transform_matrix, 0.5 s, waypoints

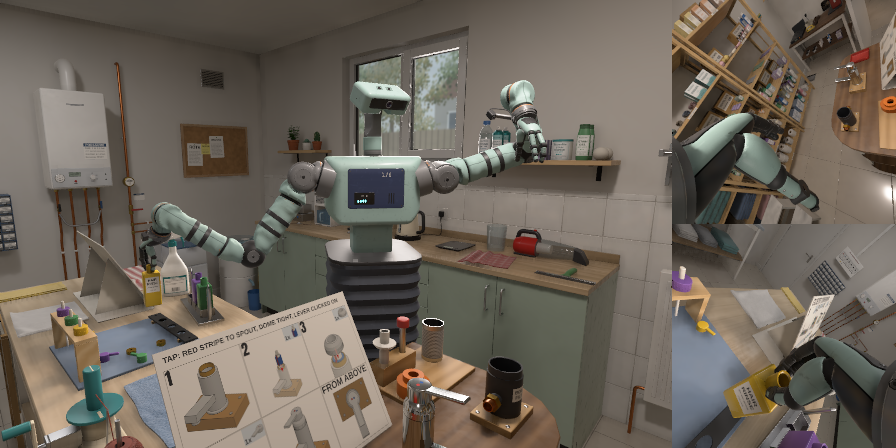R 60 -742 215, 1 0 -100, -63 -78 0, 17, tips 13 23 104, 18 53 105, 3 53 105. L 318 366 561, 0 0 -100, -100 0 0, 81, tips 13 10 103, 18 -89 104, 3 -90 105. Base. Camera 1360 -246 571, -98 9 -17, 9 100 -1
right matrix: 0.777 -0.630 0.005 0.060 -0.630 -0.777 -0.001 -0.742 0.005 -0.003 -1.000 0.215; gripper: 0.017; thumb: 0.013 0.023 0.104; index: 0.018 0.053 0.105; middle: 0.003 0.053 0.105
left matrix: 0.000 -1.000 0.001 0.318 -1.000 0.000 0.000 0.366 0.000 -0.001 -1.000 0.561; gripper: 0.081; thumb: 0.013 0.010 0.103; index: 0.018 -0.089 0.104; middle: 0.003 -0.090 0.105
base: 0.000 0.000 0.000

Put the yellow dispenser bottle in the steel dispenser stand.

right matrix: 1.000 -0.013 -0.002 -0.031 -0.013 -1.000 0.004 -0.707 -0.002 -0.004 -1.000 0.255; gripper: 0.003; thumb: 0.014 0.034 0.102; index: 0.018 0.047 0.103; middle: 0.004 0.049 0.104
left matrix: 0.000 -1.000 -0.001 0.318 -1.000 0.000 -0.002 0.366 0.002 0.001 -1.000 0.561
base: 0.000 0.000 0.001
